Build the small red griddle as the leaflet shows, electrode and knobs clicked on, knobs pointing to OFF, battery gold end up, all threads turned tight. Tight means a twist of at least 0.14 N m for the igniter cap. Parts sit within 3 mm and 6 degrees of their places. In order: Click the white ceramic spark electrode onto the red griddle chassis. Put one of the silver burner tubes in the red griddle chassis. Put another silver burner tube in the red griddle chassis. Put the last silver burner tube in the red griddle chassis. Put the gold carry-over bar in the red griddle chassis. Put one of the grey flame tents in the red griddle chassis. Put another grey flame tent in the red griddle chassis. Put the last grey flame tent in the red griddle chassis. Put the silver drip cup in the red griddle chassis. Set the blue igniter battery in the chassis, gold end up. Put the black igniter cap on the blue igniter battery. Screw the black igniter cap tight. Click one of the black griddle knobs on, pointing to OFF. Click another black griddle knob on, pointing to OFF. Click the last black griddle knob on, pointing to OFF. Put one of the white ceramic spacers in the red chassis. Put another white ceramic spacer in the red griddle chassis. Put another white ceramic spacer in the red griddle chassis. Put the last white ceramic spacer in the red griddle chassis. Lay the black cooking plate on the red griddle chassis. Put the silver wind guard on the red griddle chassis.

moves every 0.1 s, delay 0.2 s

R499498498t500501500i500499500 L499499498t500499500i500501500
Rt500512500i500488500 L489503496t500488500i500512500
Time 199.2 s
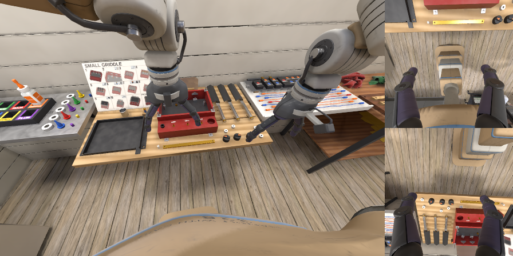C551 R562579308500600500401500485126t500426646i500574647e610494286 L486570311500600500599500516126t500575646i500426647e444486272

L475510493i500512500
R498499499t500510499i500490499 L460516490t500489500i500511500
Rt500507499i500490499 L452519488t500493500i500511500
Rt500506500i500489500 L449520487t500494500i500511500
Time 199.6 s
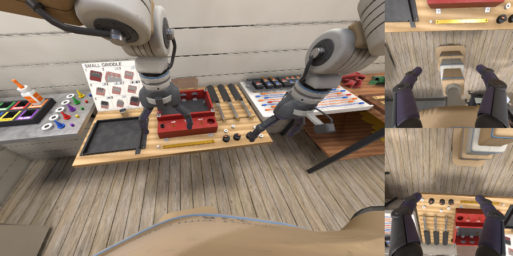C551 R562579308500600500401500485105t500438646i500561647e609494286 L475575309500600500599500515105t500561646i500439647e435485273

Rt500506500i500488500 L449521486t500495500i500511500
Rt500506500i500488500 L450521486t500494500i500511500
Rt500507500i500488500 L450521487t500493500i500511500
Rt500508500i500488500 L449521487t500492500i500511500
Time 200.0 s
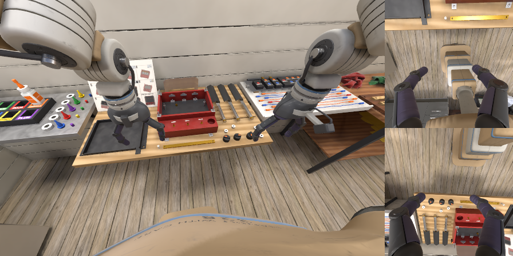C551 R562579308500600500401500485086t500445646i500548647e610494286 L458583305500600500599500515087t500555646i500451647e417487273

Rt500508500i500488500 L449521487t500492500i500511500e456518496
Rt500508500i500488500 L448521487t500492500i500512500e450527495
Rt500508500i500488500 L448521487t500492500i500505500e449533493
Rt500508500i500488500 L455518488t500493500i500505500e459529491
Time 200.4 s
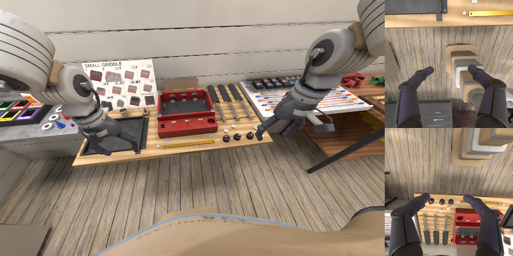C551 R562579308500600500401500485062t500455646i500534647e610494286 L437592300501600500599499515064t500545646i500464647e398494270

Rt500511500i500495500 L465515490t500489500e467523490
Rt500512500i500495500 L478509493t500494499i500512498e481516494
Rt500512500i500496500 Lt500478494i500534487
Rt500505500i500498500 Lt500492499i500509498
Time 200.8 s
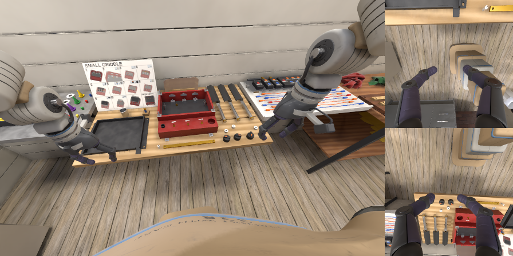C551 R562579308500600500401500485038t500470646i500524647e611494286 L422600296501600500599499516043t500533646i500474646e384504266

Rt500512497i500479493 Lt500501501i500489502
Rt500505500i500499500 Li500480506
Rt500514496i500481493
R500498498t500499502i500509503
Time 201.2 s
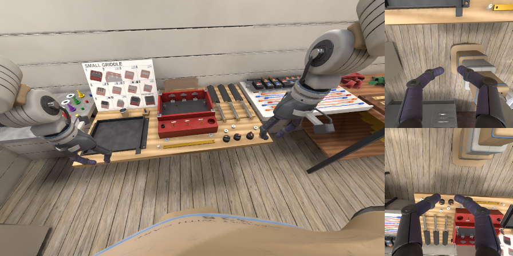C551 R562579308500600500401500485016t500480645i500512644e610494286 L422599296500600500599500516038t500529646i500475646e384504266

R500497497 L500498498t500501500
Rt500494502 L500497498
hold
hold
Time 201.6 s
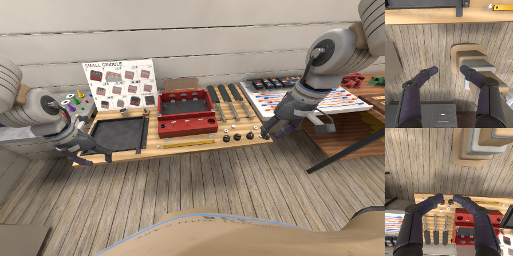C551 R562578308500600500401500484024t500479646i500520647e610494285 L422599296500600500599500516044t500531646i500470647e384504266

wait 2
R502499499 L500499499
R507498500501500500500
R515498502502499501500e511502490
R522498503502498502500e518503483
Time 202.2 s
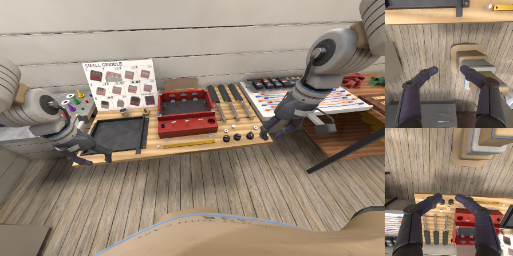C551 R564578308500600500401500485026t500478646i500521647e611494285 L422599296500600500599500516044t500531646i500470647e384504266

R528498502502497503500e523506479
R531500500503496505500e527511475
R532504497503495506500e531516471
R530509494502492508500e531523471
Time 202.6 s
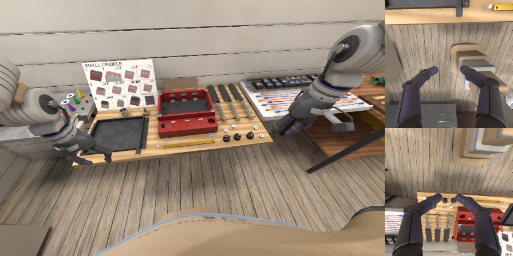C551 R574578309495600503402495481026t500478646i500521647e621497276 L422599296500600500599500516044t500531646i500470647e384504266

R525514490502489510500e531531470
R515520487503485513500e530540472
R503525485504481515500e526548477
R489528484505476516500e520553485
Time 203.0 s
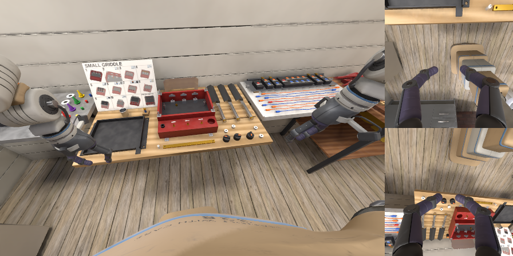C551 R583584306479598505408482466026t500478646i500521647e634510263 L422599296500600500599500516044t500531646i500470647e384504266

R474530484506471518500e514557494
R459529483508466519500e505560504 Le501501501
R448525482511463519500e497560513
R440520480513459519500e489559523
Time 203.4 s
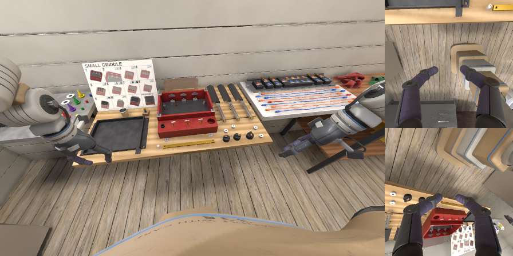C551 R573596301454589499435466433026t500478646i500521647e640534260 L422599296500600500599500516044t500531646i500470647e383504266

R437512480515457518500e481550533
R438508477516456517500e475542538
R441503475518456516500e471533540
R449501474518458514500e469523540
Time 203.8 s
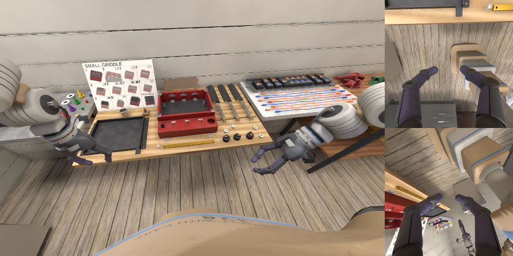C551 R545603291437575479503476403026t500478646i500521647e633555272 L422599296500600500599500516044t500531646i500470647e384504266

R457500474518460512500e467514540
R465500475517463510500e467508537
R474500477515467508500e471503531
R482501481512473506500e475499525
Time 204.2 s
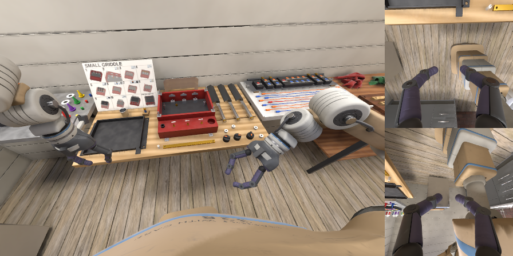C551 R530603282440572465551500414026t500478646i500521647e621562288 L422599296500600500599500516044t500531646i500470647e384504266

R488501484509479504500e479497520
R493501489506486502500e487497513
R497500494504492501500
R499499497
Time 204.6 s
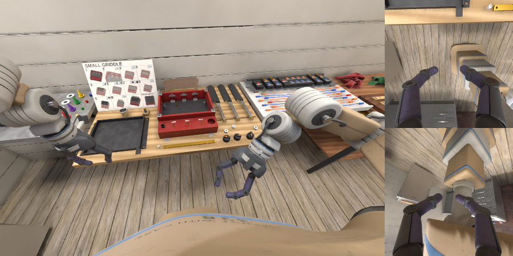C551 R524604275448574457576515436026t500478646i500521647e612561296 L422599296500600500599500516044t500531646i500470647e384504266

hold
hold
hold
R499499499501499501500
R494496499504495503500
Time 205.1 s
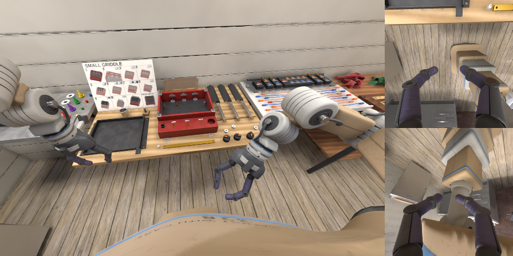C551 R524604275449574457576516438026t500478646i500521647e611561297 L422599296500600500599500516044t500531646i500470647e384504266

R485492500509488507500e485494513
R474488500516480510500e474487522
R467485498522472513500e464480528
R462483495528465514500e453472531
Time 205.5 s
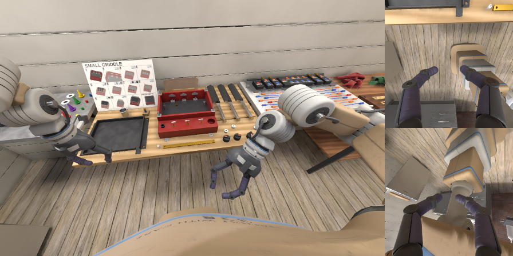C551 R518602275449575458583530453026t500478646i500521647e605558302 L422599296500600500599500516044t500531646i500470647e384504266

R462484493533459514500e448462529
R464485490536454514500e440450525
R469490489538452511500e439442516
R476496491538452507500e439441507
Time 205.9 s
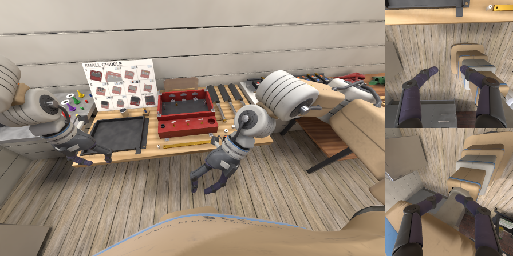C551 R504596273456583465583553521026t500478646i500521647e585544313 L422599296500600500599500516044t500531646i500470647e384504266

R484501495537453503500e442439496
R491505500533458500500e451445488
R496506504529463498500e458453483
R500506507524469497500e466463481
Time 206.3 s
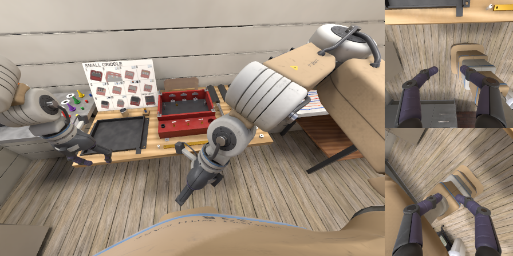C551 R496597272468594486543528586026t500478646i500521647e561519313 L422599296500600500599500516044t500531646i500470647e384504266

R502505507518478496500e476474485
R502502505511488498500e486486490
R502500502505495499500e495494496
hold
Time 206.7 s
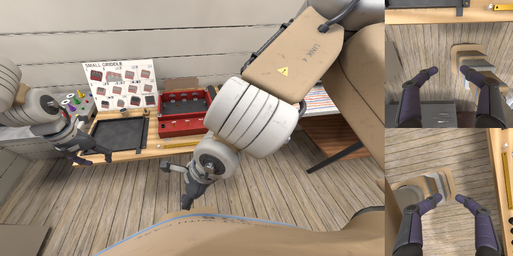C551 R496599275474597502512501599026t500478646i500521647e549507306 L422599296500600500599500516044t500531646i500470647e385504266

hold
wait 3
R502499499
hold
hold
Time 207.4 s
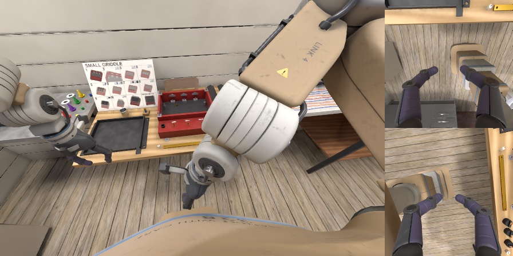C551 R496599276474597503511500599026t500478646i500521647e549507306 L422599296500600500599500516044t500531646i500470647e384504266

hold
B501500500
B505502500
B511505500
R501499500 B517508499
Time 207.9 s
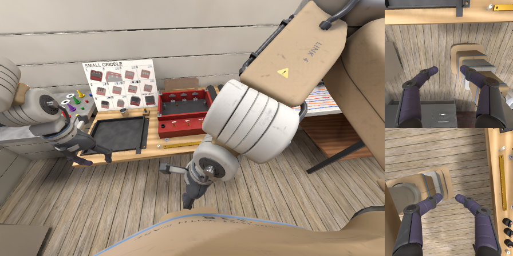C551 R496599276474597503511500599026t500478646i500521647e549507306 L422599296500600500599500516044t500531646i500470647e384504266

B523511499
B529514499
B535516499
B539518498
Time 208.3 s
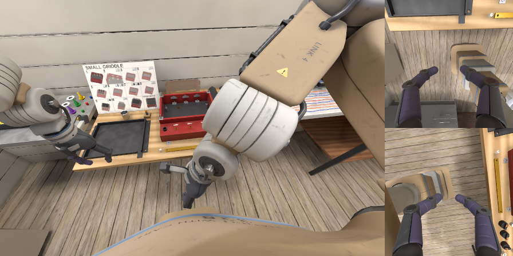C551 R496599276474597503511500599026t500478646i500521647e549507307 L422599297500600500599500516044t500531646i500470647e384504267

B541519498
B544520499
B547521499
B547522498
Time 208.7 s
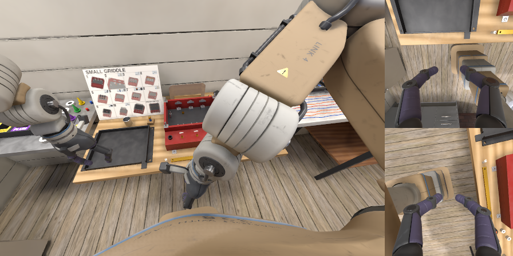C551 R496599276474597503511500599026t500478646i500521647e549507306 L422599296500600500599500516044t500531646i500470647e384504266

B548522498
B546521498
B544520499
B542520499
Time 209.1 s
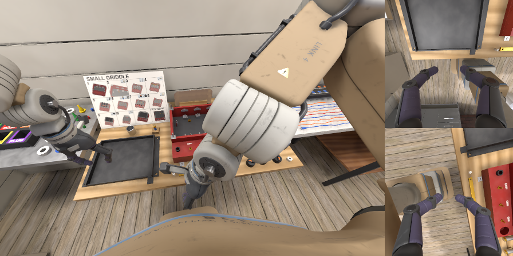C551 R497599275474597503511500599026t500478646i500521647e549507305 L422599296500600500599500516044t500531646i500470647e385504266

B539518499
B533515498
B528513499
B524511499
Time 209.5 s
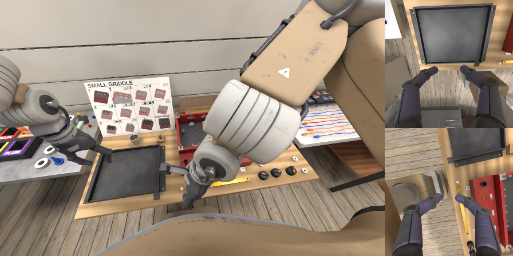C551 R497599275475597503511500599026t500478646i500521647e550507304 L422599296500600500599500516044t500531646i500470647e386504264

B517508499
B511505499
hold
hold
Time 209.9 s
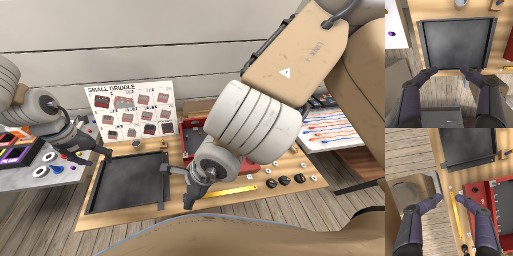C551 R497599275474597503511500599026t500478646i500521647e550507305 L422599295500600500599500516044t500531646i500470647e385504265

hold
hold
hold
R501516501
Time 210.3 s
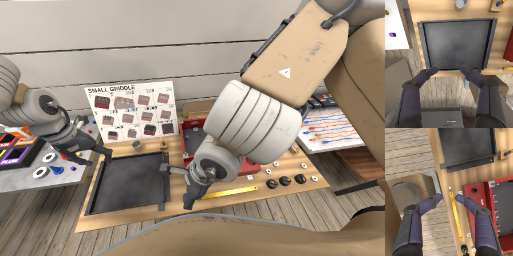C551 R496599276474597503511500599026t500478646i500521647e549507306 L422599296500600500599500516044t500531646i500470647e384504266

R501533501
R501545500
R501550501
R501552501
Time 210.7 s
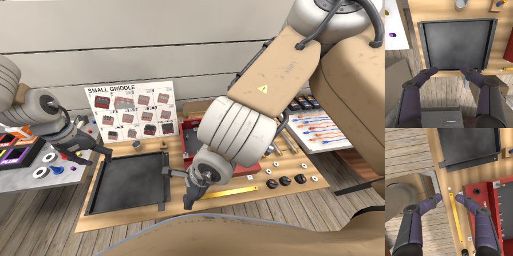C551 R496613276475597502511500599026t500478646i500521647e546517308 L422599296500600500599500516044t500531646i500470647e384504266

R501551501
R501544501
R502532500
R502517499
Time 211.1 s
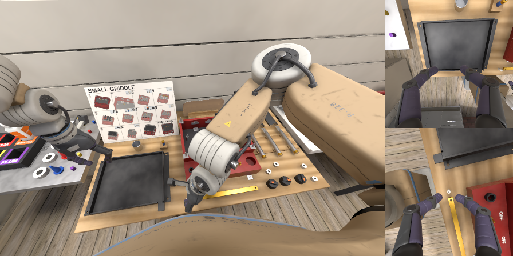C551 R496632277475597503511500599026t500478646i500521647e544536310 L422599296500600500599500516044t500531646i500470647e384504266

hold
hold
hold
hold
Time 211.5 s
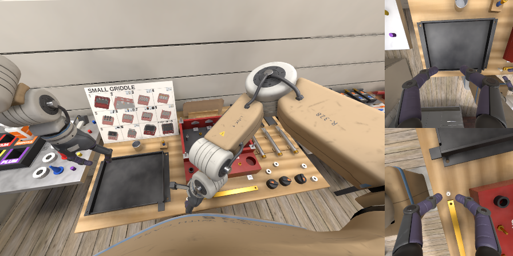C551 R496636277474597503511500599026t500478646i500521647e544540310 L422599296500600500599500516044t500531646i500470647e384504266

R501499499
R501500499
R501506499
R500512499e499508499
R500515499
R501515499
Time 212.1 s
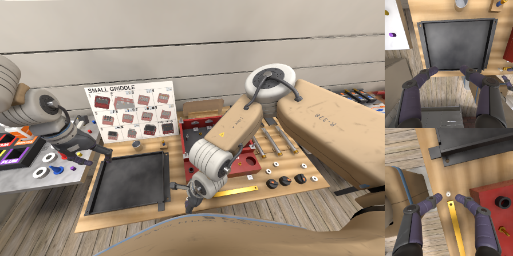C551 R496639277474597503511500599026t500478646i500521647e544542310 L422599296500600500599500516044t500531646i500470647e384504266

R501515498
R501514499
R501508499
hold
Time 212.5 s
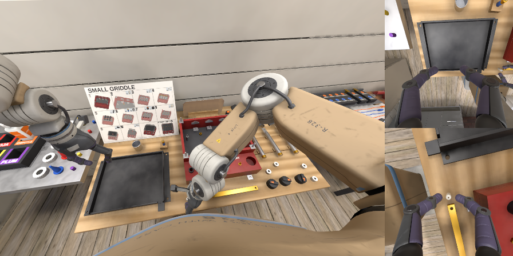C551 R496646277474597503511500599026t500478646i500521647e544547309 L422599296500600500599500516044t500531646i500470647e384504266

R501499499
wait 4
R501499500
hold
hold
hold
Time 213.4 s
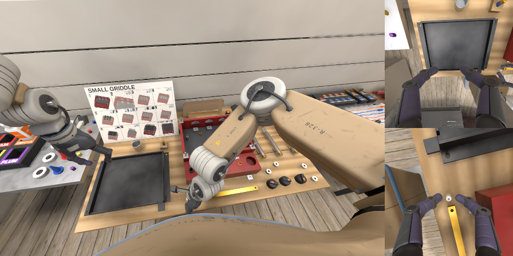C551 R496646277474597503511500599026t500478646i500521647e544548309 L422599296500600500599500516044t500531646i500470647e384504266

Rt500505500i500495500
hold
Rt500505500i500495500
Rt500505500i500495500
Rt500505500i500495500
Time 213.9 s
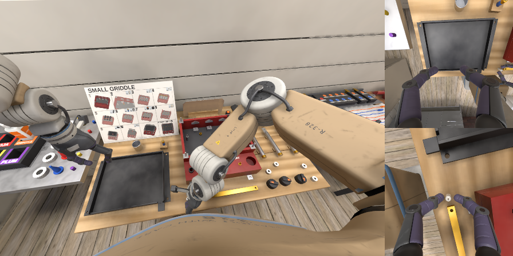C551 R496646277474597503511500599017t500483646i500517647e544548309 L422599296500600500599500516044t500531646i500470647e384504266

Rt500505500i500495500
Rt500505500i500494500
Rt500504498i500493497
Rt500511495i500481491
Rt500518490i500471483
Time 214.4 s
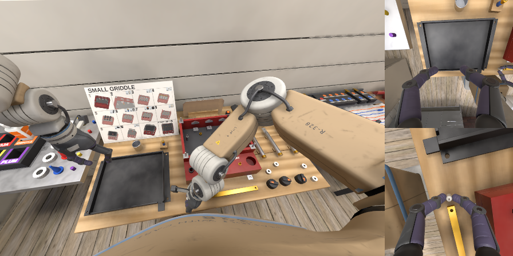C551 R496646277474597503511500599008t500488647i500513648e544548309 L422599296500600500599500516044t500531646i500470647e384504266

Rt500520489i500470482
Rt500521489i500470483
hold
Rt500520490
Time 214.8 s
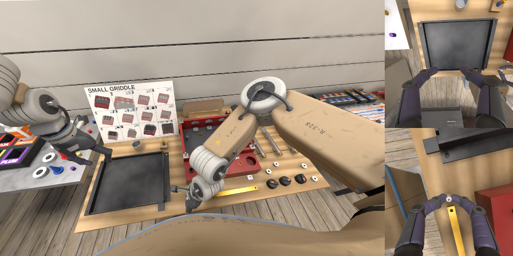C551 R496646277474597503511500599005t500489645i500511646e544548309 L422599296500600500599500516044t500531646i500470647e384504266

hold
R501488499
R501470499
R501454499
R501445500
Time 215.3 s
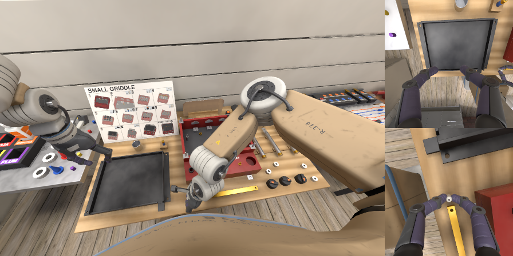C551 R496641277474597503511500599005t500489645i500511646e544544310 L422599296500600500599500516044t500531646i500470647e384504266

R502445506500501500500
R504448516500503500500
R507459527500508500500
R509475536500515500500
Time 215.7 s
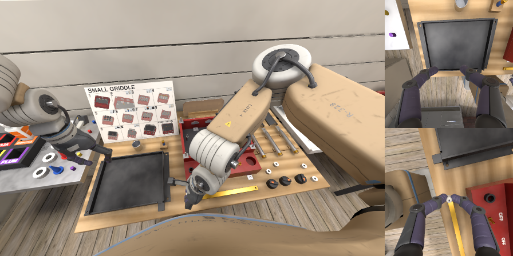C551 R497620280474596503513500599005t500490645i500511646e548525311 L422599296500600500599500516044t500531646i500470647e385504266

R510488545500519500500
R511495552500521499500e529495505
R512498553500520500500t500514494i500478489e524498503
R512498554501520500500t500508497i500486494
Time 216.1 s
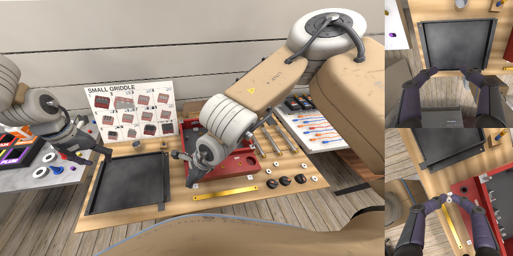C551 R499613295475596508533500595005t500490645i500511646e559520313 L422599296500600500599500516044t500531646i500470647e384504266

R512499554501520500500
R512499555501521500500t500509496
R512499555501521500500t500512495i500483493
R512499555501521500500t500514493i500480490
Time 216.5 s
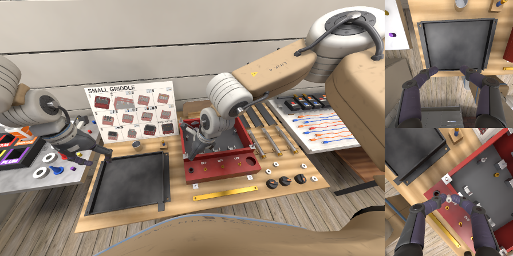C551 R504614318479597515558500581006t500488646i500511646e566521313 L422599296500600500599500516044t500531646i500470647e384504266

R512499555501521500500t500516492i500477488
R512500554501520500500t500517491i500474486
R511504550501520500500t500519490i500471484
R509512541501518500500t500520490i500470483
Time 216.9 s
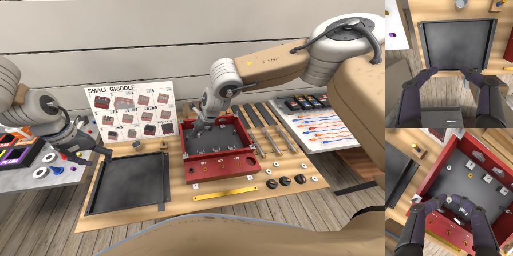C551 R508614341484597520579500561005t500489645i500511646e566523314 L422599296500600500599500516044t500531646i500470647e384504266

R507522532501514500500
R505534521501507500500
R503539511
R501539504
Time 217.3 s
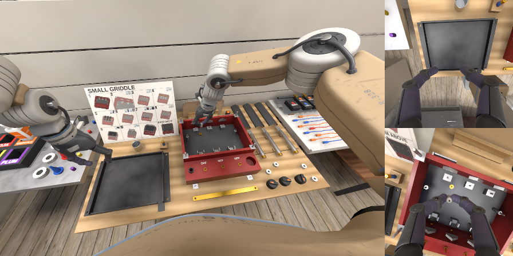C551 R512621358490597523591500541004t500490645i500511646e560531314 L422599296500600500599500516044t500531646i500470647e384504266

R500529499
R500513498
Rt500517492i500473486
R501499498t500510495i500482491
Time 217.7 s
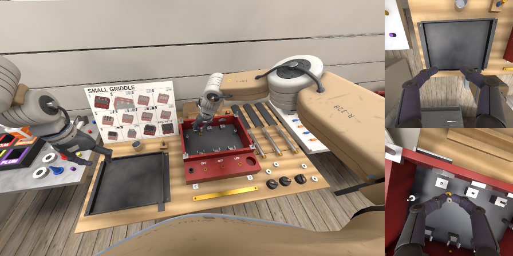C551 R512635360490597523591500541004t500490645i500511646e558540314 L422599296500600500599500516044t500531646i500470647e384504265

Rt500508497i500486494
hold
hold
hold
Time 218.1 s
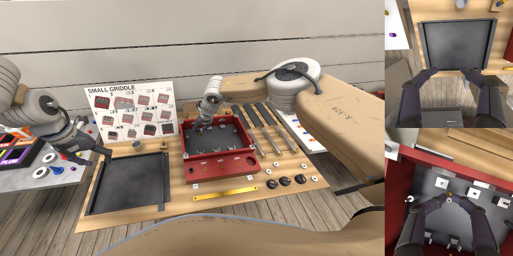C551 R512635360490597524591500541006t500489646i500511646e558540314 L422599296500600500599500516044t500531646i500470647e384504266

R501499499500500501500
R501501499501500503500
R501504498
R501505498501500502500
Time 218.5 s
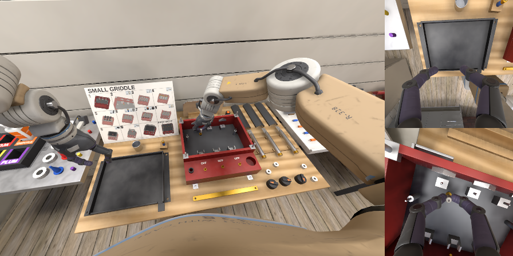C551 R512635360489597524591500541006t500488646i500511646e559540314 L422599296500600500599500516044t500531646i500470647e384504266

R500504498
R501503499
R501504499
R501505498500500501500
